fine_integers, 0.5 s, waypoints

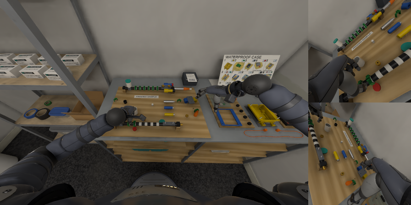R 481 -284 202, 0 0 -100, 83 56 0, 96, tips 15 -12 123, 21 106 124, 4 106 125, -13 107 122, -28 104 102. L 452 132 89, 2 2 -100, -100 6 -2, 26, tips 14 -19 124, 15 -76 125, 7 -44 70, -10 -42 60, -22 -41 55. Base. Head 0 50. Camera 127 -1 630, 64 0 -77, 0 -100 0
48075,-28394,20171,14693,27737,4,9600,1500,-1208,12305,2111,10568,12423,395,10635,12531,-1255,10673,12161,-2816,10439,10221,45188,13164,8863,-21325,22701,69,2568,1444,-1947,12401,1452,-7630,12529,674,-4400,6968,-1004,-4202,6038,-2188,-4051,5457,0,0,0,-29,8730

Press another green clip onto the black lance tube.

48060,-28334,20153,14693,27737,-10,9600,1492,-1200,12307,2112,10562,12425,393,10631,12533,-1256,10665,12164,-2816,10434,10224,60074,24977,8689,-13734,26670,812,2507,1554,-1844,12437,1537,-7428,12548,574,-4400,7368,-997,-4016,6544,-2145,-3942,5880,1,0,1,-3,8726
